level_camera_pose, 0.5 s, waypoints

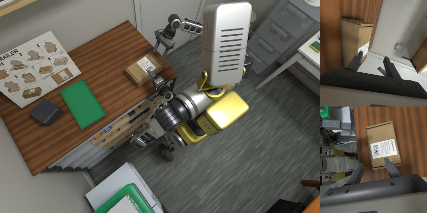R 35 879 673, -36 87 -34, -68 0 73, 60. L -16 917 537, -55 27 79, -18 -96 20, 60. Base. Camera 1921, 4 94 35, 100 -5 0
R509720418464587466432500573060 L496729384445527579482404520060 B500500500

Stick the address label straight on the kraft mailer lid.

done
